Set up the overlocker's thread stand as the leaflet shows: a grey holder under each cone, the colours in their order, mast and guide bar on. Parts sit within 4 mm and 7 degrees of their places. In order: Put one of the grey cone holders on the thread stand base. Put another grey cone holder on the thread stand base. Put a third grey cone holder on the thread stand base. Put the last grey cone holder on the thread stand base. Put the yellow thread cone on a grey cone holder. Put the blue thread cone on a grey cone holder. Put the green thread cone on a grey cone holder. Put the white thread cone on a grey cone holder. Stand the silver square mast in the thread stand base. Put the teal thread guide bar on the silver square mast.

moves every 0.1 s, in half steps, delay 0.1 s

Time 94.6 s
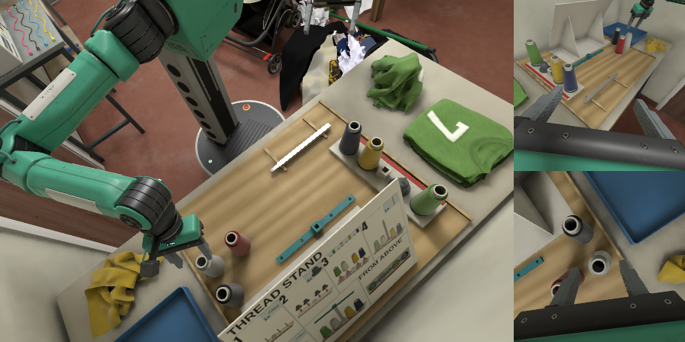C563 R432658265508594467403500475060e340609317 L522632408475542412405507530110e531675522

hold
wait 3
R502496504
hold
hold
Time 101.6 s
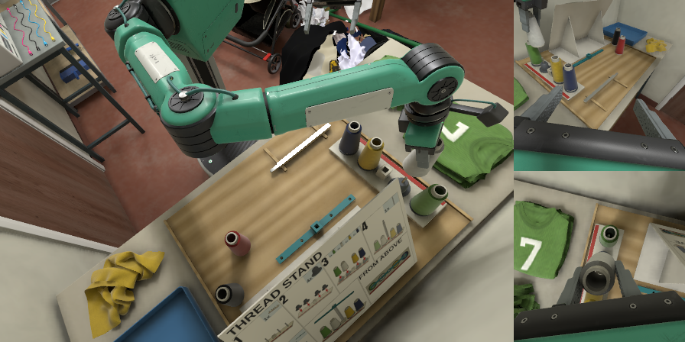C563 R563641314530594484454500411047e453590314 L523632408475541412405507530110e531675522

hold
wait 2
R496498502
R494498501
hold
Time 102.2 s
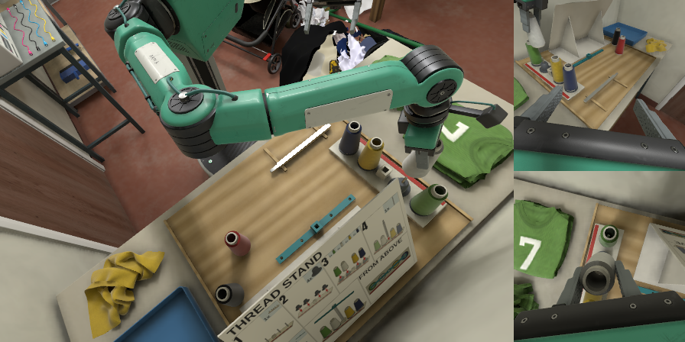C563 R563641314530594485455500411047e453590314 L523633408475541412405507530110e531675522

R497498501
hold
hold
R502518501503502499500
R503540502504502498500
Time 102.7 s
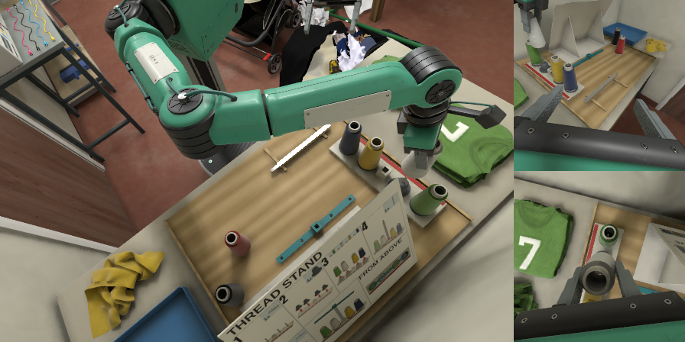C563 R563641314530594485455500411047e453591314 L523632408475541412405507530110e531675522

R502560501504500498500
R497564501
R497566501
R498562503
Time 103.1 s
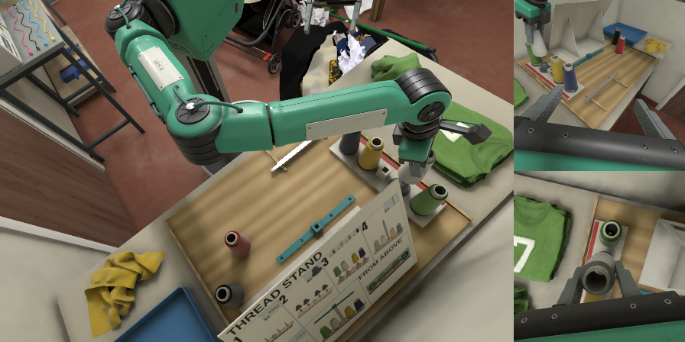C563 R563655314530594487454502411047e453598313 L523633408475541412405507530110e531675522

R498556503
R497546501
R497538501
R496532502
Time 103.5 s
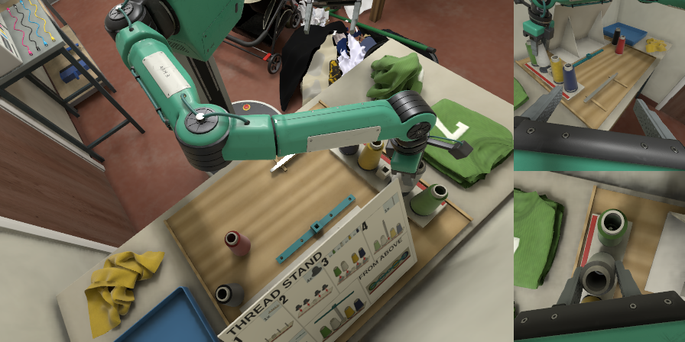C563 R563667313530594487454502411047e454604313 L523632408475541412405507530110e531675522

R498524503
R499516502
R497506501
hold
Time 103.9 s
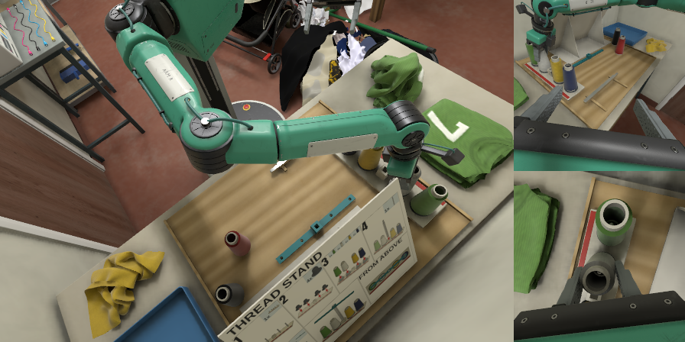C563 R563671314531594487454502411047e454606314 L522632408475541412405507530110e531675522

hold
R498504499502500501513
hold
hold
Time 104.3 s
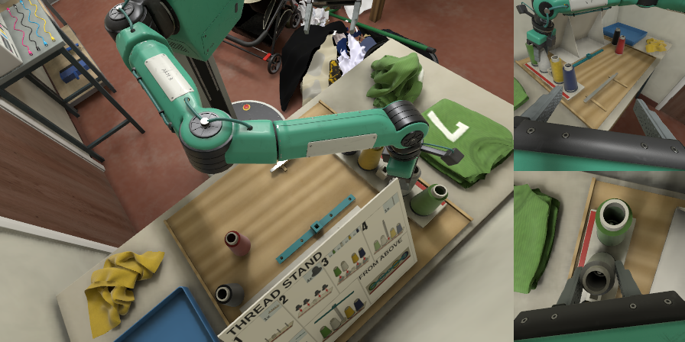C563 R563672314531594487454503411060e454606314 L523633408475541412405507530110e531675522

hold
hold
hold
hold
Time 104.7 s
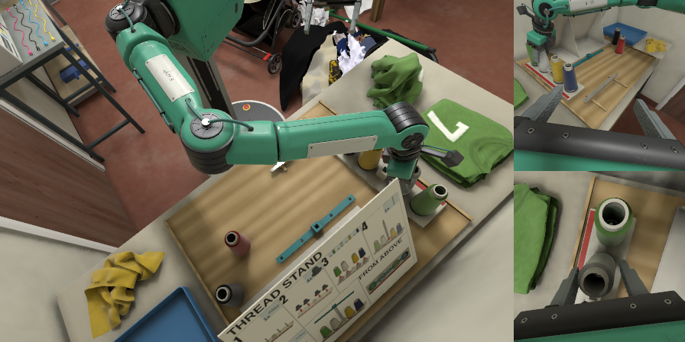C563 R563672314531594487454503411060e454606314 L523632408475541412405507530110e531675522

R497470501
R496440502499502502500e502466501 Le500500500
R491410506501506503500
R482400513503512507500
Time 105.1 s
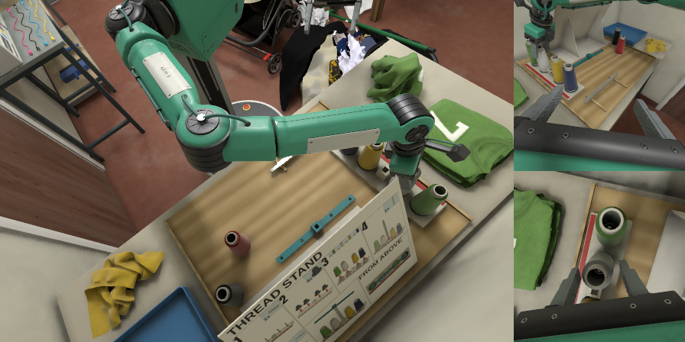C563 R563661314529595487452502412060e453600313 L523632408475541412405507530110e531675522

R464408520507526512500
R447426530511540516500
R435458539516550520500
R427488543519556522500
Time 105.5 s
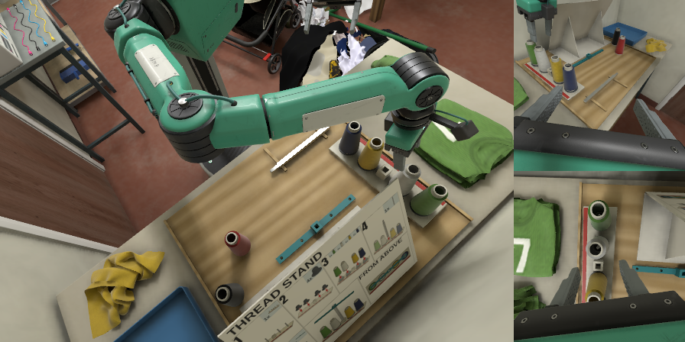C563 R553646320516598488431503428060e451591313 L523632408475541412405507530110e531675522

R424510544524556522500
R427518543526556519500
R427520543526558514500
R427518543527558513500e460516477
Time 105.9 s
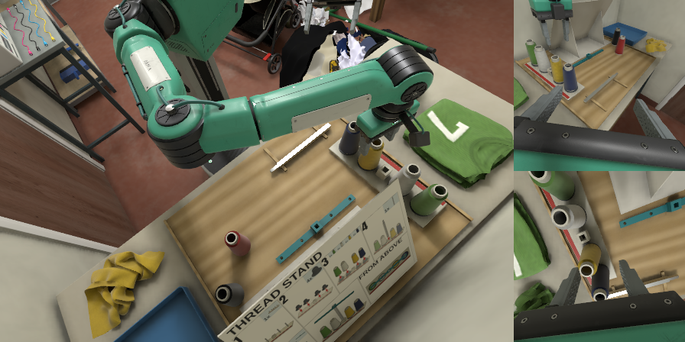C563 R538649329501600503407502463060e445593309 L523633408475541412405507530110e531675522

R427516543530556509500e446516473
R428514542532556506500
R429512540531558503500
R431508537531558501500
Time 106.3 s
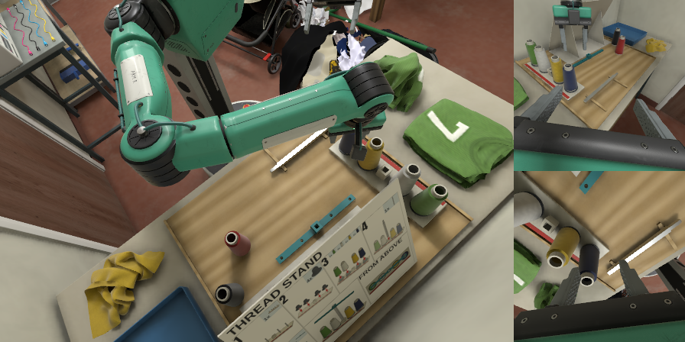C563 R523652338503597524400502504060e430596303 L523632408475541412405507530110e531675522

R432506535531556496500
R433506533530556493500
R434506529530556491500
R433510526529556488500
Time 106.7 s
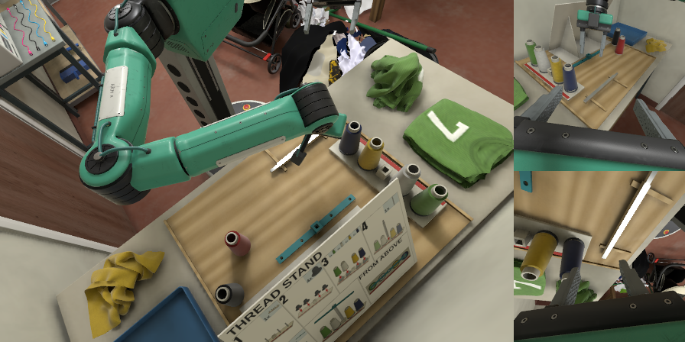C563 R509653344521590539411501545060e408602298 L522632408475541412405507530110e531675522

R434526524527556484500
R440548523522552484500
R453572517518540487500
R468586513513526491500
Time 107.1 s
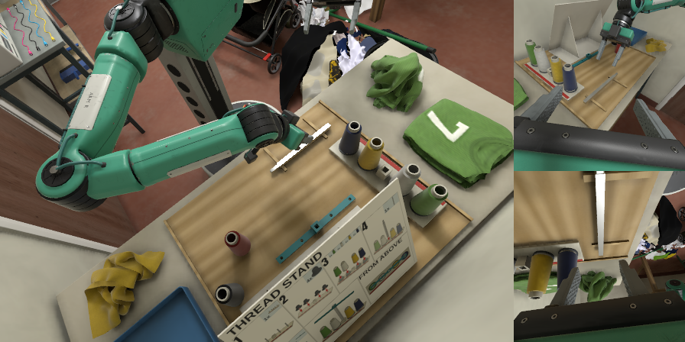C563 R497664348546579540433500575060e384607299 L522632408475541412405507530110e531675522

R484580506506514494500e483518504
R492562505502506497500e500510500
R496532502
hold
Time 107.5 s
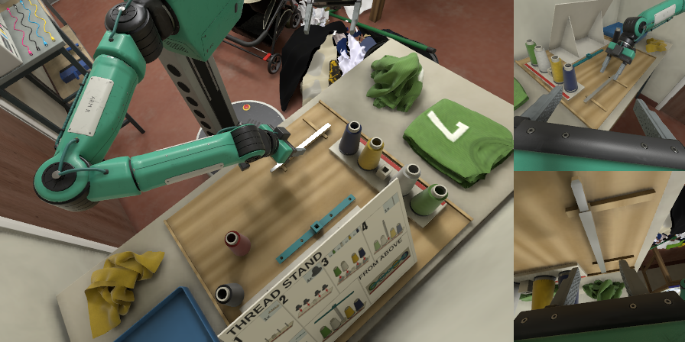C563 R495677349551576540438500579060e381610299 L523633408475542412405507530110e531675522

hold
hold
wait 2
R501498503
R502498504
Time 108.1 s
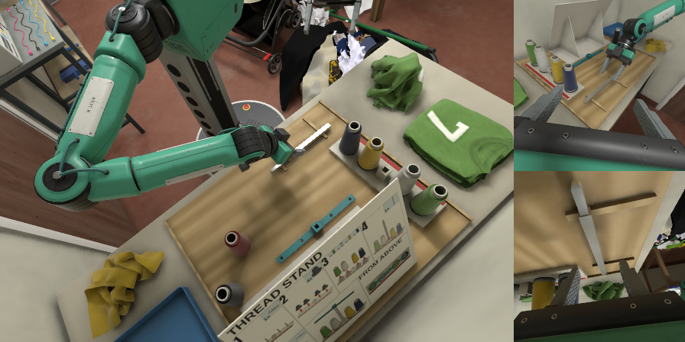C563 R495677349551577540438500579060e382610299 L522632408475542412405507530110e531675522

hold
hold
hold
R506516506500500500473
R511534509500498500500
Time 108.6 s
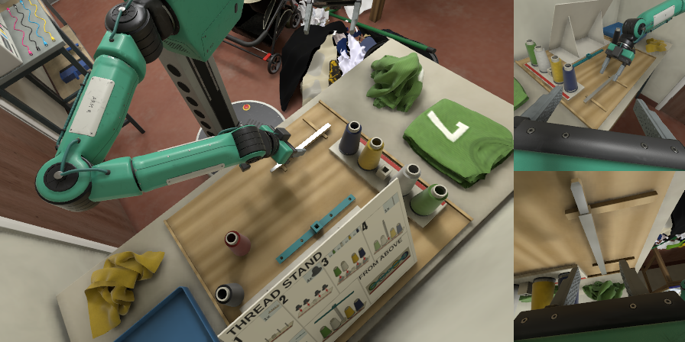C563 R495677349551577540438500579056e383611299 L522632408475542412405507530110e531675522

R514542511
R514542511
R508536510
R501524506
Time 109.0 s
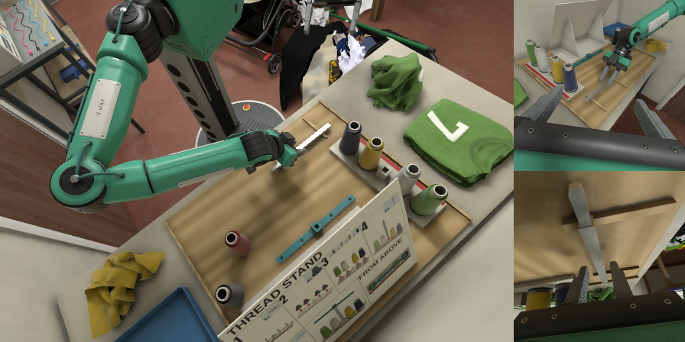C563 R498687351550577540438499578033e388614299 L523633408475542412405507530110e531675522

R499510502
R499502502
hold
hold
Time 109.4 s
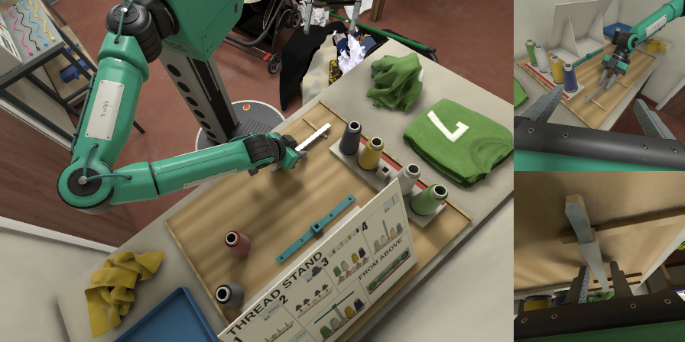C563 R498689351550577540438500578033e389615299 L522632408475542412405507530110e531675522

R499498502500500500467
hold
hold
hold
hold
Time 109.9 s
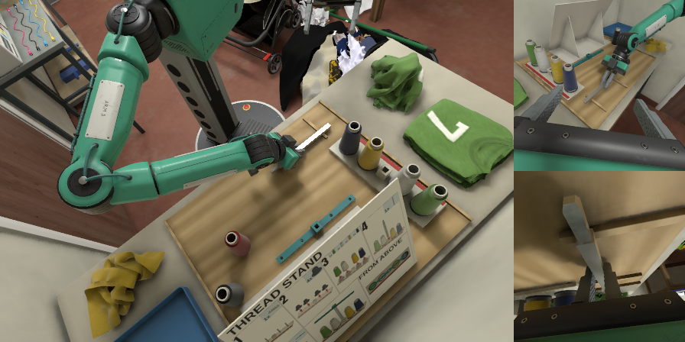C563 R498689351550577540438500578013e389615299 L522632408475542412405507530110e531675522

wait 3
R501472503
R499444502
R501416498496496502500
R505402492494492506500e502462497
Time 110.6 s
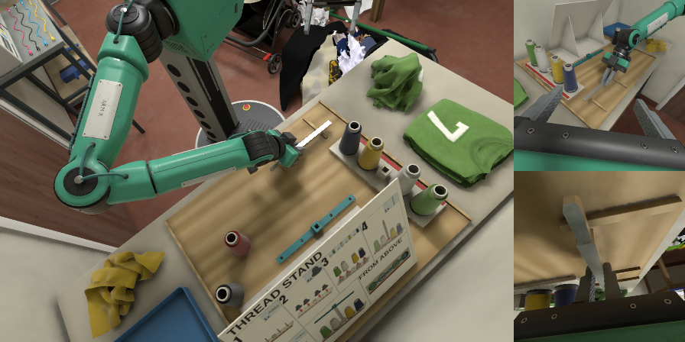C563 R498684351550577540438500578013e387613299 L523633408475542412405507530110e531675522

R510398480488484511500
R515406469483476515500
R521420456477466521500
R525434447469460526500
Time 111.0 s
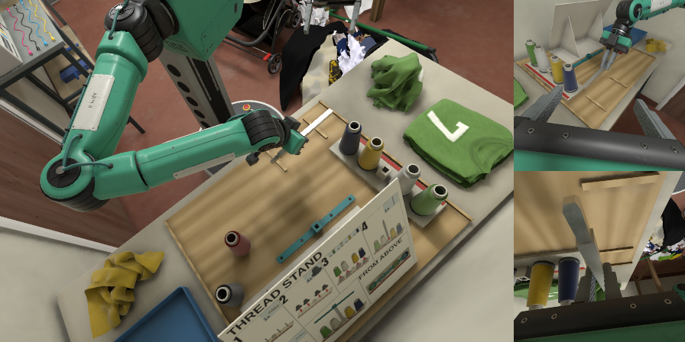C563 R501662345537585538427501569013e394604298 L522632408475541412405507530110e531675522

R528450442465458525500
R530466438462456523500
R531478437459456519500
R531482437459456516500
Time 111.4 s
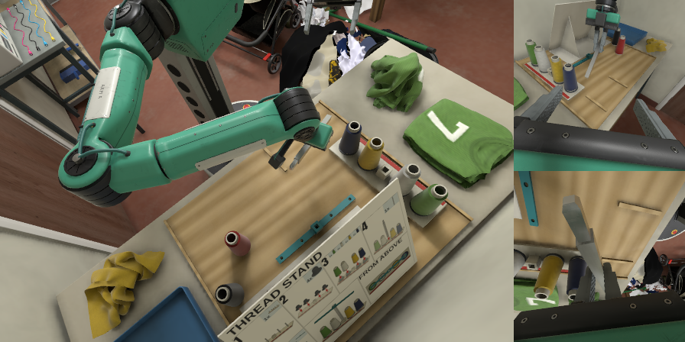C563 R507652332510597522409500542013e412597298 L523633408475542412405507530110e531675522

R533484441457456511500e575466517
R539482447457456508500
R544480457455458504500
R550480466454458501500
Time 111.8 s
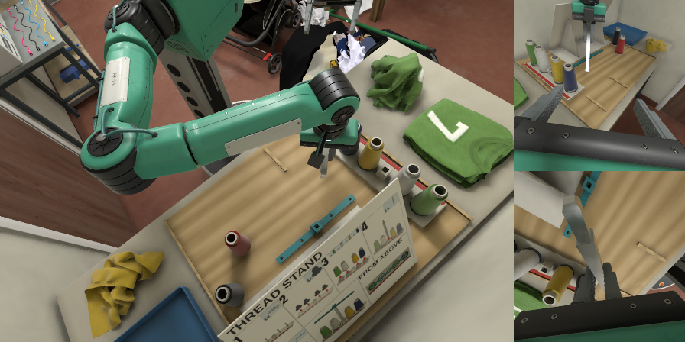C563 R514649320499600493401500511013e425590302 L522632408475542412405507530110e531674522

R557478475456456498500
R561476482456456495500
R566474493456456491500
R572472503458454487500e541476521
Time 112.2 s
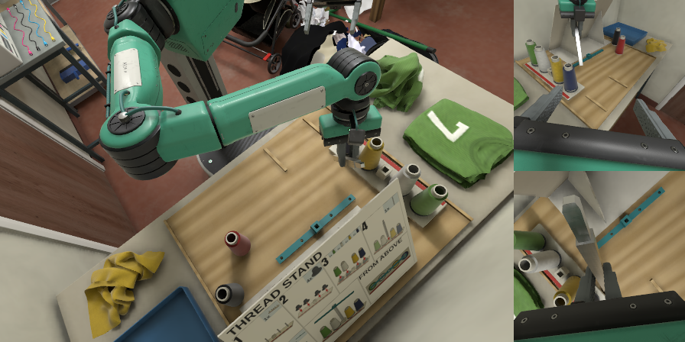C563 R527645315508592462402500480013e435585306 L523633408475542412405507530110e531674522

R577468514459456483500
R578470524460456481500
R576478530465458480500
R567490529471464482500
